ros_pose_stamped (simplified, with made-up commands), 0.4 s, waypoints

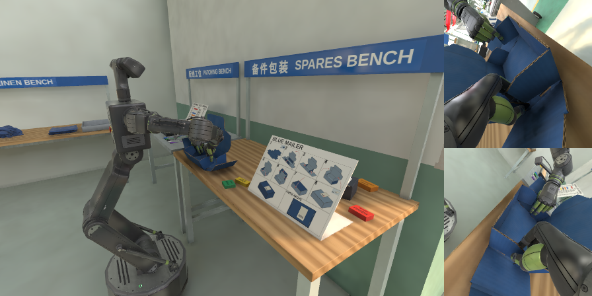R 438 -144 64, 16 5 -99, -2 100 4, 0, tips 16 40 124, 17 52 126, 6 44 64, -10 41 57, -22 41 52. L 483 110 31, 38 -2 -92, -2 100 -3, 0, tips 15 -40 123, 24 -52 124, 6 -51 124, -10 -43 56, -22 -42 50. Base. Camera -119 -1263 543, 47 83 -31, 86 -50 -3
right_pose: {position: {x: 0.4382, y: -0.1436, z: 0.0640}, orientation: {x: -0.006, y: 0.996, z: 0.022, w: 0.083}}
right_gripper: {position: 0.0000}
right_thumb: {thumb_x: 0.0156, thumb_y: 0.0402, thumb_z: 0.1241}
right_index: {index_x: 0.0168, index_y: 0.0515, index_z: 0.1256}
right_middle: {middle_x: 0.0064, middle_y: 0.0437, middle_z: 0.0640}
right_ring: {ring_x: -0.0098, ring_y: 0.0410, ring_z: 0.0571}
right_little: {little_x: -0.0217, little_y: 0.0407, little_z: 0.0516}
left_pose: {position: {x: 0.4826, y: 0.1100, z: 0.0310}, orientation: {x: -0.012, y: 0.981, z: -0.014, w: 0.195}}
left_gripper: {position: 0.0000}
left_thumb: {thumb_x: 0.0152, thumb_y: -0.0395, thumb_z: 0.1231}
left_index: {index_x: 0.0240, index_y: -0.0516, index_z: 0.1244}
left_middle: {middle_x: 0.0061, middle_y: -0.0508, middle_z: 0.1243}
left_ring: {ring_x: -0.0100, ring_y: -0.0426, ring_z: 0.0557}
left_little: {little_x: -0.0220, little_y: -0.0420, little_z: 0.0504}
base: {forward: 0.0000, left: 0.0000, turn_left: 0.000}

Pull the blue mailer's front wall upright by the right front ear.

right_pose: {position: {x: 0.4580, y: -0.1425, z: 0.0363}, orientation: {x: -0.009, y: 0.999, z: 0.020, w: -0.026}}
right_thumb: {thumb_x: 0.0196, thumb_y: 0.0722, thumb_z: 0.1071}
right_index: {index_x: 0.0232, index_y: 0.0191, index_z: 0.1068}
right_middle: {middle_x: 0.0064, middle_y: 0.0441, middle_z: 0.0633}
right_ring: {ring_x: -0.0098, ring_y: 0.0421, ring_z: 0.0562}
right_little: {little_x: -0.0216, little_y: 0.0417, little_z: 0.0507}
left_pose: {position: {x: 0.4826, y: 0.1114, z: 0.0245}, orientation: {x: -0.012, y: 0.982, z: -0.012, w: 0.190}}
left_thumb: {thumb_x: 0.0189, thumb_y: -0.0694, thumb_z: 0.1081}
left_index: {index_x: 0.0190, index_y: -0.0351, index_z: 0.1156}
left_middle: {middle_x: 0.0053, middle_y: -0.0377, middle_z: 0.1173}
left_ring: {ring_x: -0.0101, ring_y: -0.0428, ring_z: 0.0557}
left_little: {little_x: -0.0213, little_y: -0.0412, little_z: 0.0508}
